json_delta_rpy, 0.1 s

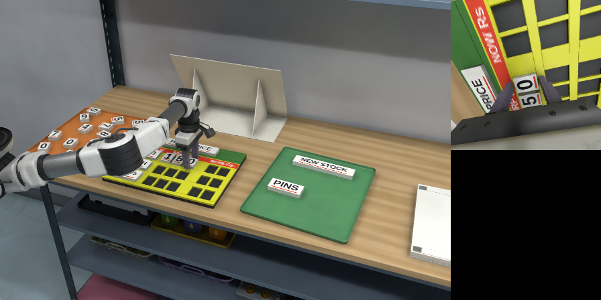R 802 -68 915, 1 0 -100, -86 -50 -1, 54. Base. Camera 103 -1171 1801, 51 67 -55, 79 -61 -1

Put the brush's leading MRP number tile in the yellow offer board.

{"arm": {"position": {"x": 0.2, "y": 0.0, "z": 5.1}}}
